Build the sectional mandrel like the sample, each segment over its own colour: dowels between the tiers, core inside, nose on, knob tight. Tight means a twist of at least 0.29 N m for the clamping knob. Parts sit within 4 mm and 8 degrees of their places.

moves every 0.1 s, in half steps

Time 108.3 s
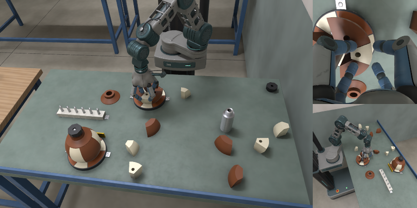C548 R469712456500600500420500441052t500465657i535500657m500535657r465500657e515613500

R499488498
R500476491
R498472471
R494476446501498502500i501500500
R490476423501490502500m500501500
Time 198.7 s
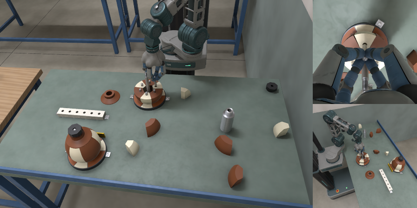C548 R481701474497600497460496408007t500487657i512500658m500513657r487500657e533605518

R501510502
R500510500
R500510500
R498510501
R498512501
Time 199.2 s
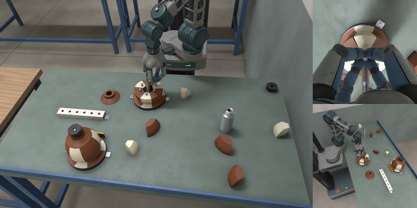C548 R481703474496600496460495408007t500487657i512500658m500513657r487500657e533605518

R500512500
R500510500
R500510500
R500512500
R500512500
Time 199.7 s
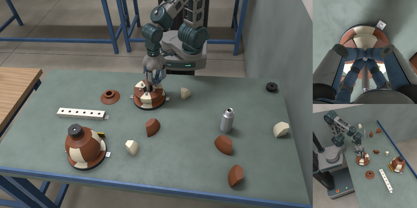C548 R481707474496600496460495409007t500487657i512500658m500513657r487500657e531605517

R500510500
R500510500
R500510500
R500512500
R500512500
